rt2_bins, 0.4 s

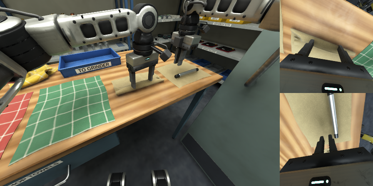R 558 -216 917, 0 0 -100, -91 -41 0, 15. L 445 -30 886, 1 0 -100, -55 84 0, 79. Base. Head -3 43. Camera 123 -4 1120, 73 -4 -68, -5 -100 0

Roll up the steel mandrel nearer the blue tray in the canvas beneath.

0 128 128 128 128 128 128 220 128 128 122 128 128 128 72 128 128 128 128 128
